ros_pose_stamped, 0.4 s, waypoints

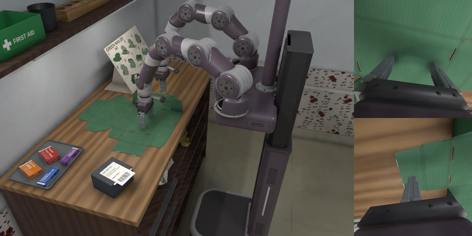R 488 -245 58, -2 1 -100, 1 100 0, 0. L 491 14 15, 0 0 -100, 1 100 0, 94. Base. Camera -23 1165 908, 24 -78 -57, -96 -29 -1
right_pose: {position: {x: 0.4884, y: -0.2451, z: 0.0575}, orientation: {x: -0.004, y: -1.000, z: -0.002, w: 0.009}}
right_gripper: {position: 0.0000}
left_pose: {position: {x: 0.4913, y: 0.0143, z: 0.0149}, orientation: {x: -0.005, y: -1.000, z: 0.000, w: 0.000}}
left_gripper: {position: 0.0938}
base: {forward: 0.0000, left: 0.0000, turn_left: 0.000}

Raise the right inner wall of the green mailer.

right_pose: {position: {x: 0.5083, y: -0.3076, z: 0.0259}, orientation: {x: -0.004, y: -1.000, z: 0.002, w: 0.002}}
right_gripper: {position: 0.0005}
left_pose: {position: {x: 0.4902, y: 0.0146, z: 0.0089}, orientation: {x: -0.004, y: -1.000, z: -0.003, w: 0.003}}
left_gripper: {position: 0.0940}
base: {forward: 0.0001, left: -0.0002, turn_left: 0.000}
